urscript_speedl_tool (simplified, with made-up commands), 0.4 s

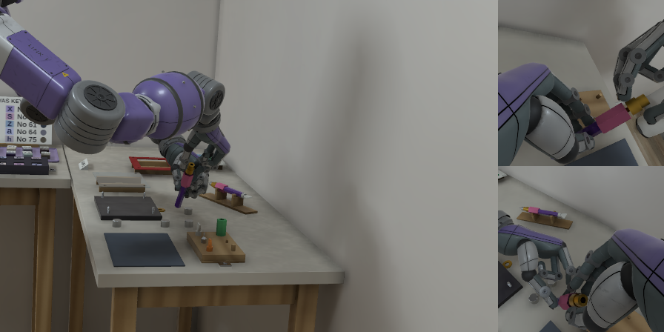R -93 358 1718, -45 84 31, 74 16 65, 21, tips 15 29 124, 24 64 125, 7 65 126, -10 40 66. L -108 418 1759, -16 45 -88, -96 -28 3, 7, tips 16 -35 123, 25 -57 126, 7 -57 125, -10 -42 56. Base. Camera 528, 2 20 98, 100 -8 0

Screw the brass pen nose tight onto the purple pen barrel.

right: speedl(in_tool([0.004, -0.002, 0.002, 0.00, -0.60, -1.97]), a=5)
right: rq_move(199)
right: set_thumb([0.000, 0.000, 0.000])
right: set_index([0.000, 0.000, 0.000])
right: set_middle([0.000, 0.000, 0.000])
right: set_ring([0.000, 0.000, 0.000])
left: speedl(in_tool([0.000, 0.000, 0.000, 0.00, 0.00, 0.00]), a=5)
left: rq_move(255)
left: set_thumb([0.000, 0.000, 0.000])
left: set_index([0.000, 0.000, 0.000])
left: set_middle([0.000, 0.000, 0.000])
left: set_ring([0.000, 0.000, 0.000])
set_base([0.000, 0.000, 0.000])
